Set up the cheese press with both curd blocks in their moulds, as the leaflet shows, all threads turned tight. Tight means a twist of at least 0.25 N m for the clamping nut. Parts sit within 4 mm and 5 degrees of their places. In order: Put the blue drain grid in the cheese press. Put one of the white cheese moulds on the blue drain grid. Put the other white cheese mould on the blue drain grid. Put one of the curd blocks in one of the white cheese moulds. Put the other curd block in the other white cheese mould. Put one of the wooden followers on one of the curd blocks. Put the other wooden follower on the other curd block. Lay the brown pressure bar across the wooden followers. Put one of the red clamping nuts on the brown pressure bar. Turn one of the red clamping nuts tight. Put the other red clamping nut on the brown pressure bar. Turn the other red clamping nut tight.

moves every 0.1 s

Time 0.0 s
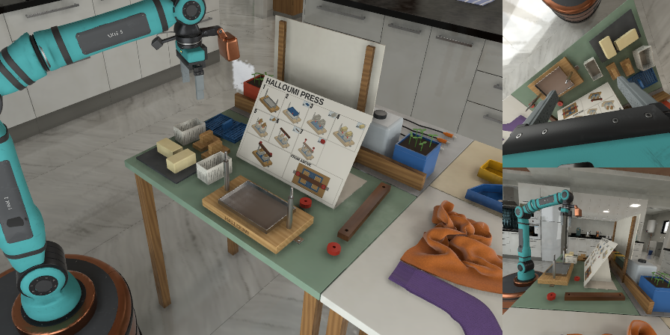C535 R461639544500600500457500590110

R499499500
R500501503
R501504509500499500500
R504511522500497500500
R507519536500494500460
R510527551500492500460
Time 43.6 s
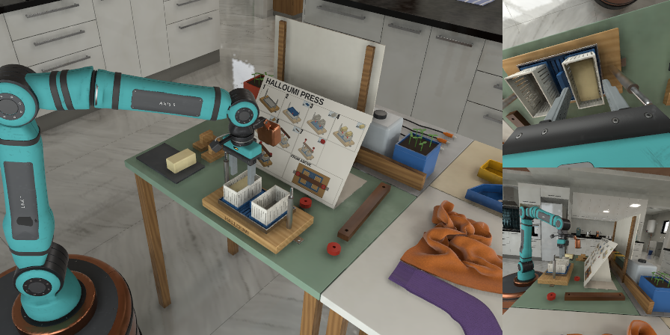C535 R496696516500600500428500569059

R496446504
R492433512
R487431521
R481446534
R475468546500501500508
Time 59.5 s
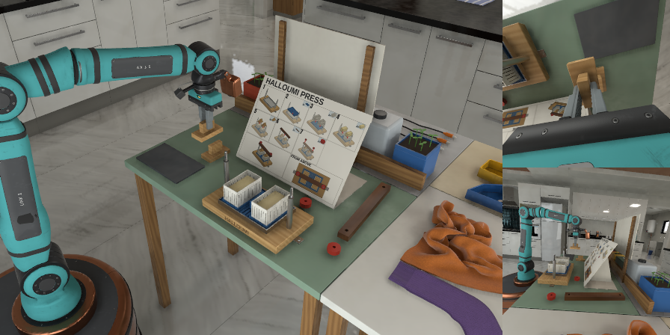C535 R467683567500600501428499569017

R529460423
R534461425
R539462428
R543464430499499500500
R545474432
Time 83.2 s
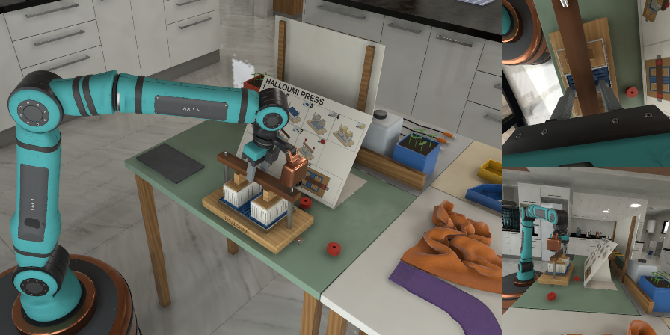C535 R506688507485598514569500573046

R504479496500495499500
R512470490499486499500
R524469481498474497510
R534473473498463497500
R541480467498456495500
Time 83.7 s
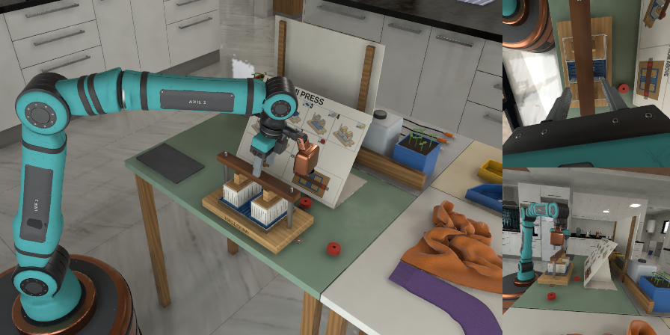C535 R512679502485598510552500585056

R546487464498453495500
R547491463498451494500
R548495463499450494500
R549498463500450494500
R549500463500450494500
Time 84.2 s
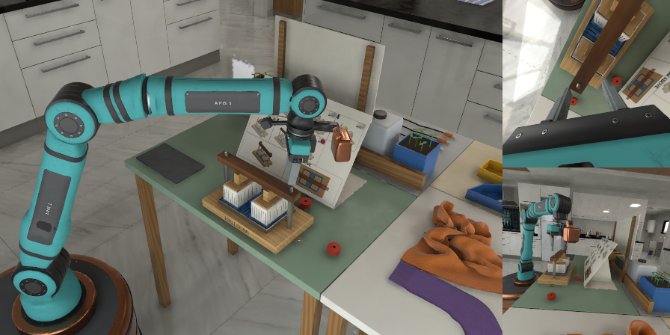C535 R530675488489599500491499600056

R549504464501451494500
R548510465502451494500
R546521466503453495500
R543533469503455496500
R538547473503461496500
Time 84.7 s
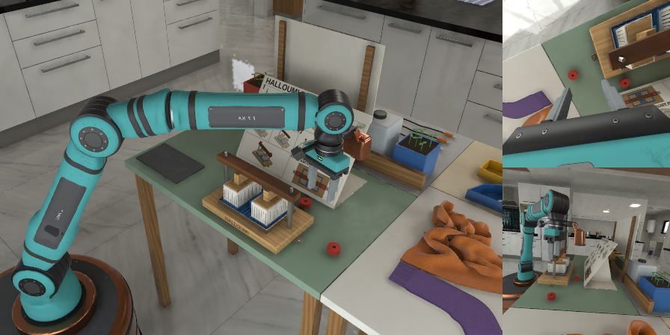C535 R547679476496600498438499578056

R531560478502467497500
R523568484502476498500
R515572489501483498500
R508564493
R503549497500495499500
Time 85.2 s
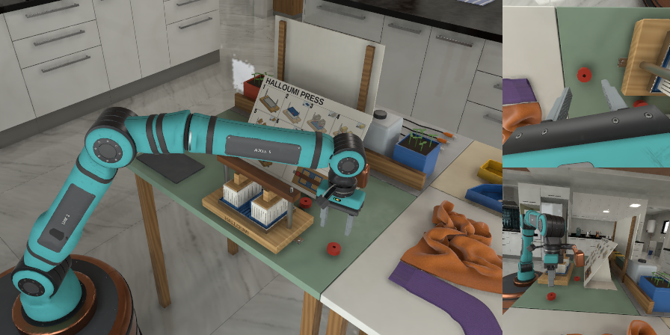C535 R558703469500600500413500549056

R500531499
R499516500
hold
hold
hold
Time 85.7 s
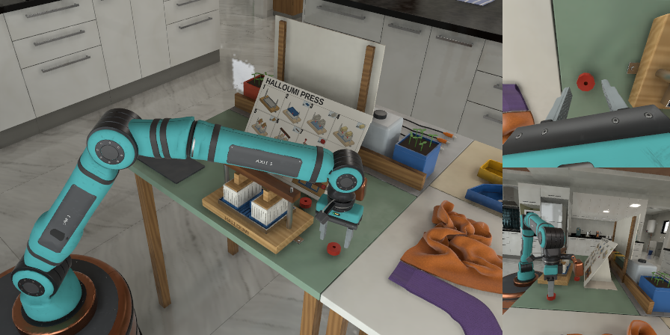C535 R559714468500600500412500547056

hold
R499507501
R499516501
R499523501
R499524500
R499517500
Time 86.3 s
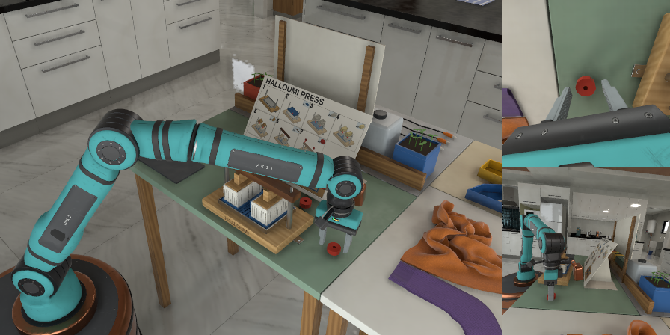C535 R559720468500600500412500547056

R499510500500500500460
R499504500500500500460
R499500501500500500460
R499499501500500500490
R499498500500500500490
R499493500500500500490
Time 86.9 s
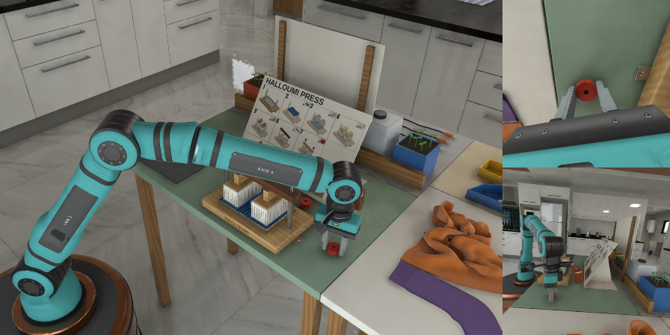C535 R559723468500600500412500547037

R499484500
R498467501500498500500
R496450502500495499500
R492435504500489500500
R488427507500482500500
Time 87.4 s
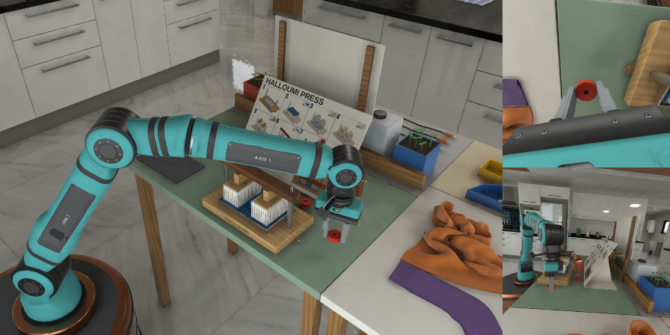C535 R558708469500600500409500541037

R483428509500473500500
R479433512500466500500
R475441514500459500500
R472448516500454500500
R470459517500449500500
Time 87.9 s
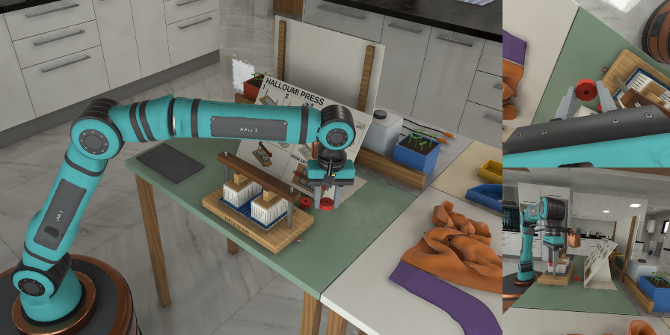C535 R550685473501600500400501494037

R468466518500447500500
R467472519500445501500
R467475519500444500500
R466479519500443501500
R466483519500443500500
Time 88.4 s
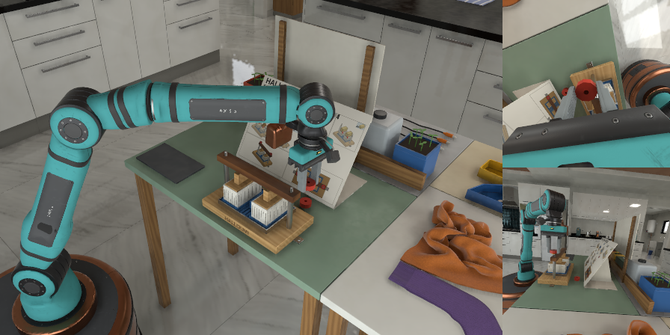C535 R539676480500600500425501434037

R468490518499446500500
R472498516499453500500
R480506512499466500500
R488511507500480500500
R494511503
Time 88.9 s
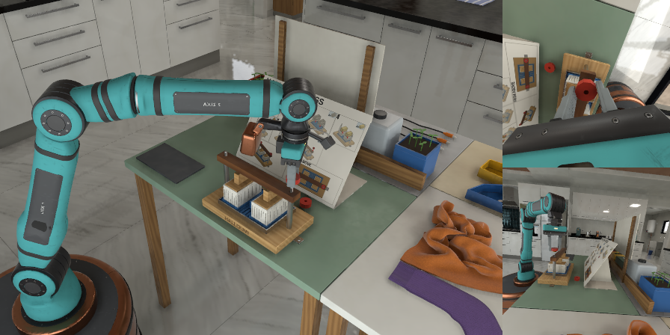C535 R530676485501600500474500403037

hold
R498503501500499500500
hold
hold
hold
R498500500
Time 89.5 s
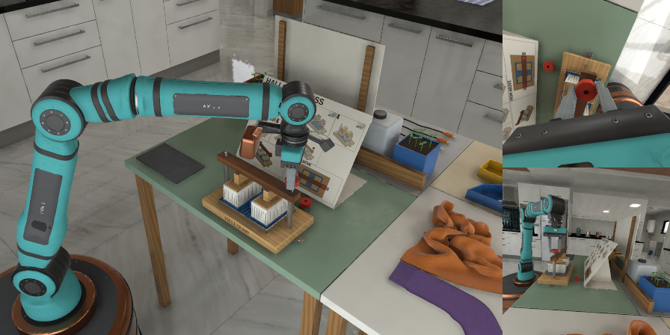C535 R529678485500600500476500403037

R498501500
R498505500
R499507501
R499510501
R499510501
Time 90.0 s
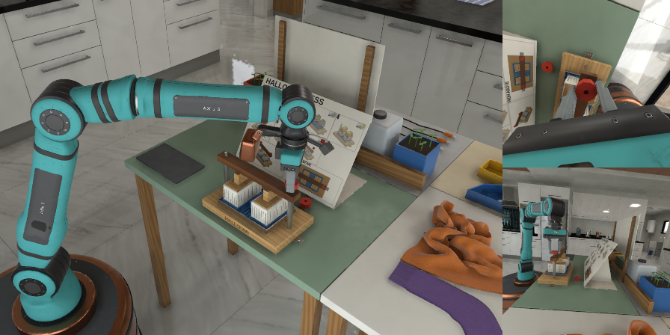C535 R529681485500600500476500403037

hold
R498503500
hold
hold
R498500501500522500500
R498499501500545500500
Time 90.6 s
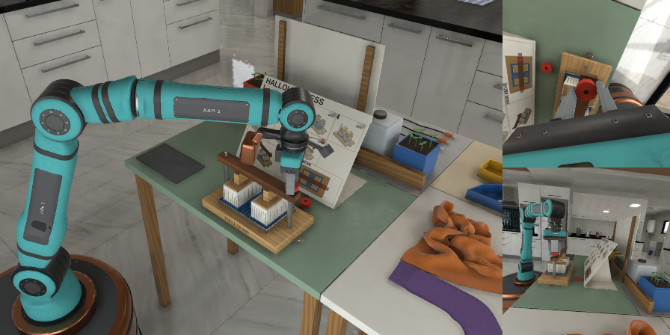C535 R529682485500600500475500403037

R498499501500565500500
R498499501500574500500
R498499501500577500500
R498499501500578500500
R498499500501578500500
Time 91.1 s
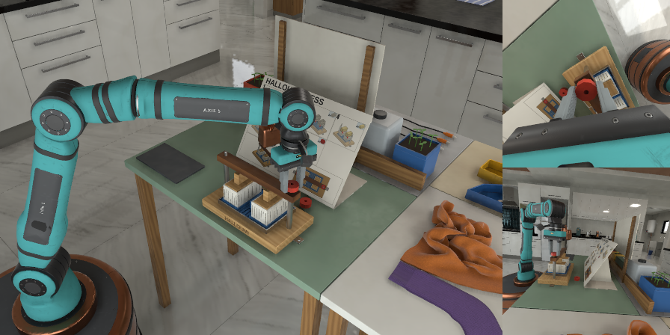C535 R529682485500600500407500462037

R498499500501578500500
R498499500501578500500
R498499501500578500500
R498499501500578500500
R498499501500578500500
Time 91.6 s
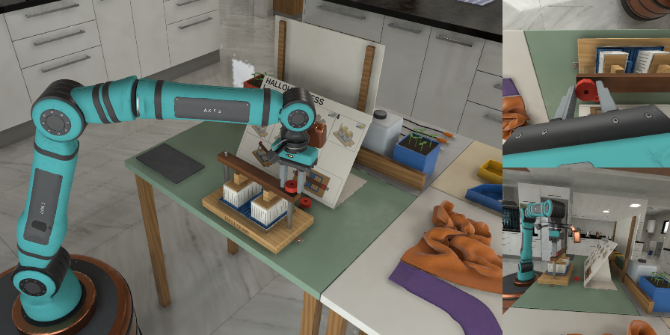C535 R529682485500600500419500559037

R498499501500578500500
R498499501500578500500
R498499501500578500500
R498499501500578500500
R498499501500578500500
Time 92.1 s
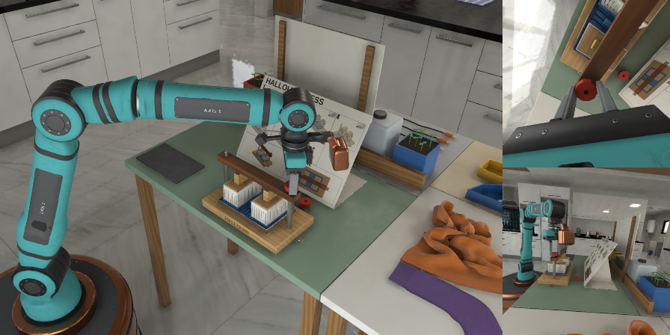C535 R529682485500600500498500600037

R498499501500578500500
R498499501500578500500
R498499501500578500500
R498499501500578500500
R498499501500578500500
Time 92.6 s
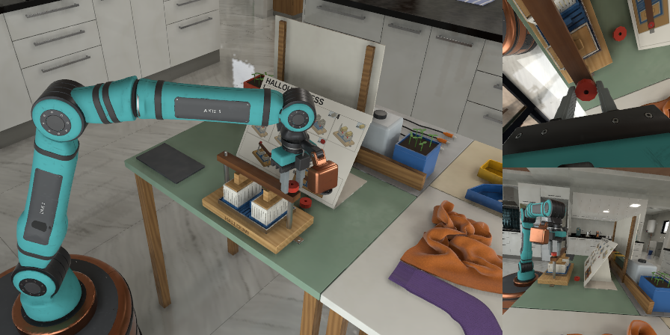C535 R529682485500600500584500554037

R498499501500578500500
R498499501500577500500
R498499501500564500500
R498499501500546500510
R498499501500526500509
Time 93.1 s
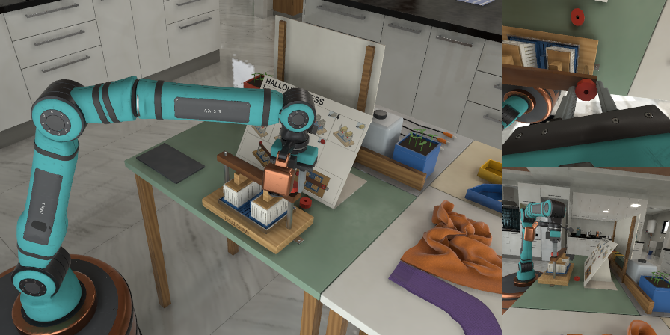C535 R529682485500600500590500457038

hold
R499499500500505500500
R499499500500500500500
R499499500500482500500
R499498501500460500500
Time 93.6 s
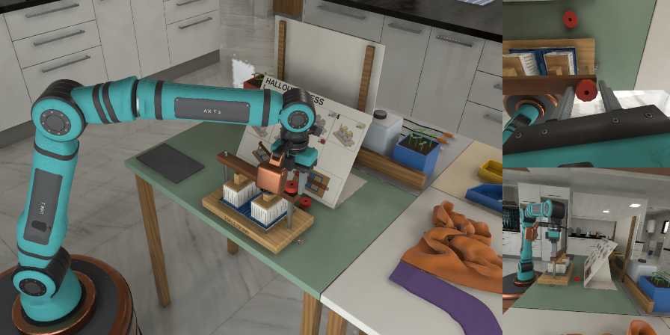C535 R529683485500600500586500450046

R499498501500440500500
R499498501500429499500
R498498500500425499500
R498498500500423499500
R498498500500423500500
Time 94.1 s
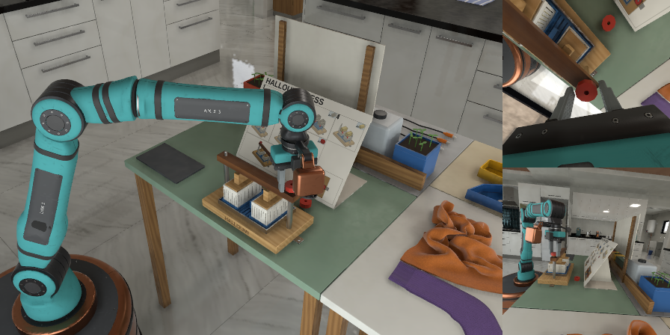C535 R529682485500600500594500534046

R499499501500423500500
R499499501500423500500
R499499501500423499500
R498498500500423499500
R498498500500423499500
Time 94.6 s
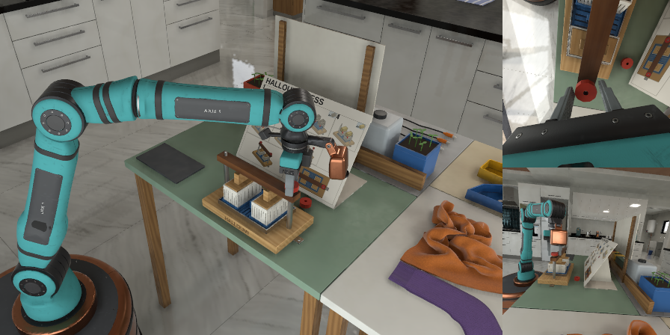C535 R529683485500600500521500598046

R498498500500423500500
R499499500500423500500
R499499500500423500500
R499499500500423500500
R499498500500423500500
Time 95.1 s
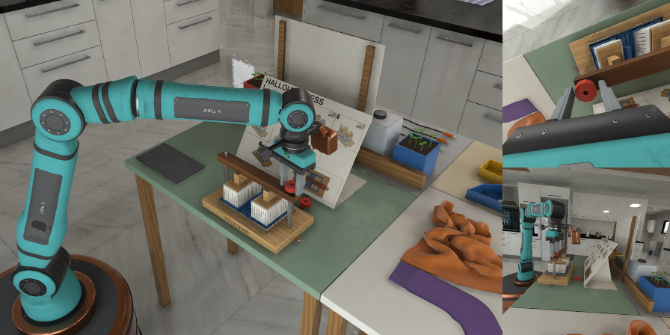C535 R529683485500600500428500569046

R499498501500423500500
R499498501500423500500
R499498501500426500500
R499499500500441501500
R499499500500459501460
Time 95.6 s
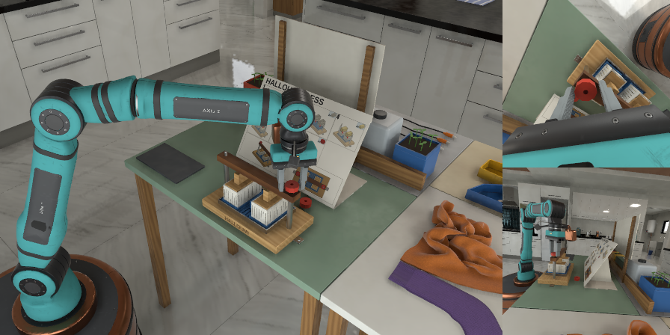C535 R529682485501600500402501478046

R499499500500478501460
R499498501500490500460
R498498501500497500490
R498498501500499500490
R498498500500500500490
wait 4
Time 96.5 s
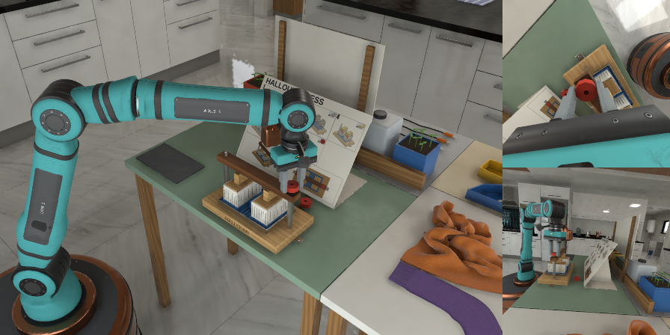C535 R529683485500600500408500460037

R498498501500523500500
R498498501500545500500
R498498501500565500500
R498499501500574500500
R498499500500577500500
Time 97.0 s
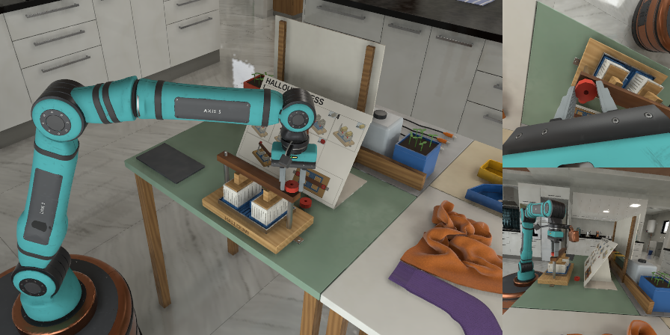C535 R529683485500600500402500522037

R498499500500578500500
R498499500500578500500
R498499500500578500500
R498499501500578500500
R498499501500578500500
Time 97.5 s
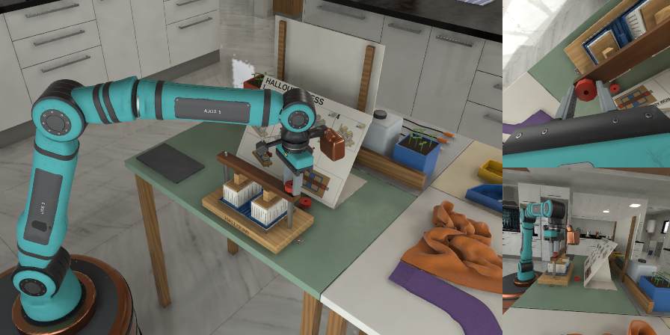C535 R529683485500600500458500591037

R498499501500578500500
R498499501500578500500
R498499501500578500500
R498499501500578500500
R498499501500578500500
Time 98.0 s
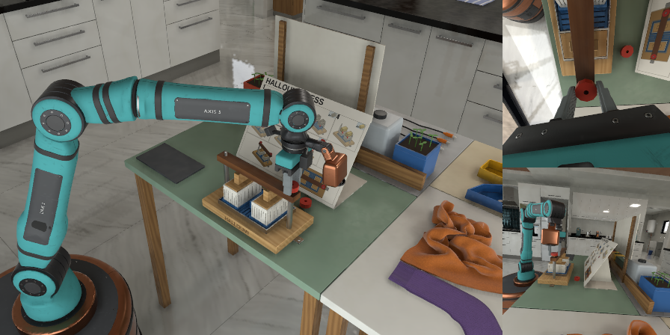C535 R529683485500600500563500577037

R498499501500578500500
R498499501500578500500
R498499501500578500500
R498499501500578500500
R498499501500579500500
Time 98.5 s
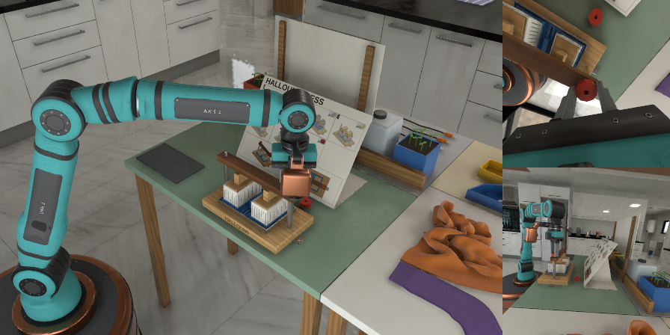C535 R529683485500600500599500487037

R498499501500579500500
R498499501500576500500
R498499501500560500500
R498499501500542500510
R498498501500523500509
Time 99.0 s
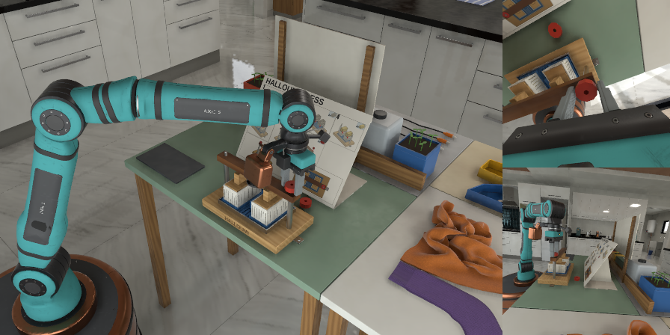C535 R529683485500600500557500418046

hold
hold
R499499500500498500500
R499499500500478500500
R499499501500456500500
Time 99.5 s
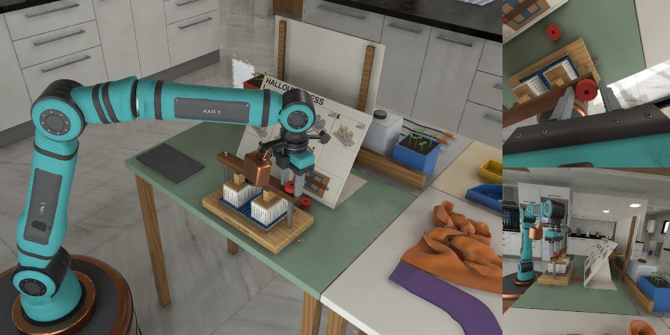C535 R529683485500600500560500420046

R499498501500437500500
R499498501500428500500
R499498500500425499500
R499499500500424499500
R498499500500423499500
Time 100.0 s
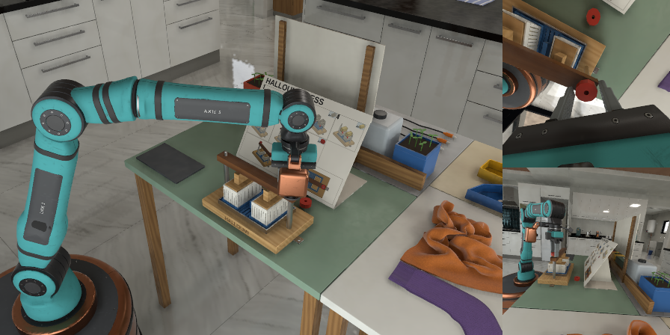C535 R529683485500600500600500501046

R498498501500423499500
R498498501500423500500
R499498501500424500500
R499499500500424499500
R499499500500424499500
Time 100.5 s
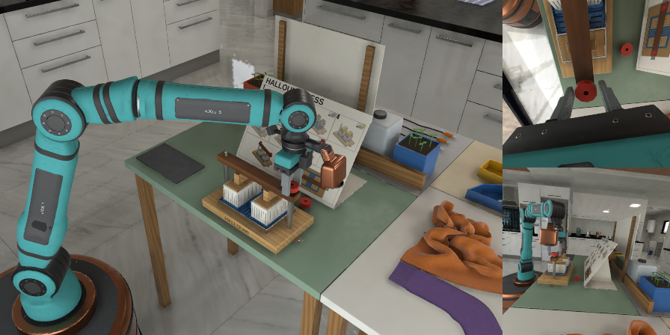C535 R529683485499600500560500580046

R498498500500423499500
R498498500500423499500
R499498500500423500500
R499499500500424500500
R499499500500424500500
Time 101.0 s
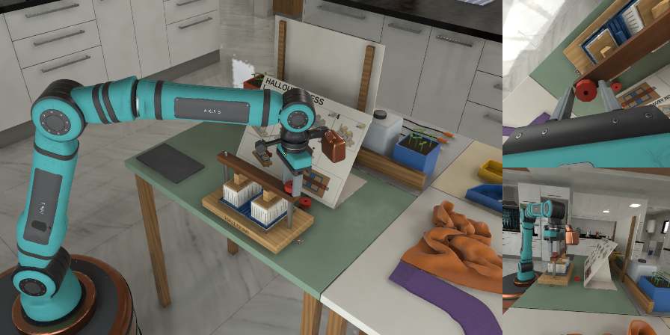C535 R529683485500600500464500593046

R499499501500424500500
R499498501500423500500
R499498501500426500500
R499498500500441500500
R499498500500459500460
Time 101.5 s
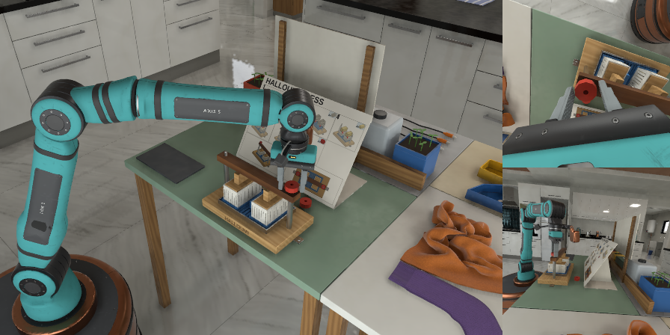C535 R529683485500600500401500517042

R499499500500478500460
R498499501500490500462
hold
hold
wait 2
R498499500500523500500
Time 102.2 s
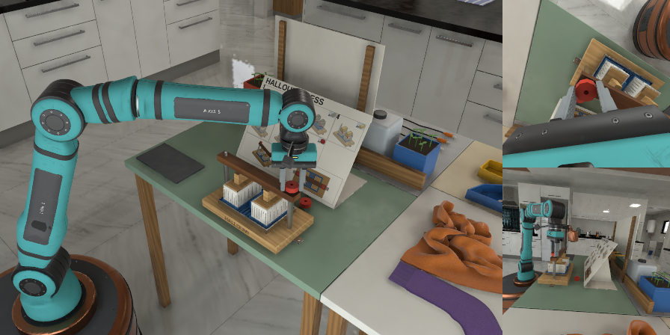C535 R529683485500600500400500503037

R498499501500546500500
R498499501500567500500
R498499501500576500500
R498499501501579500500
R498499501501580500500
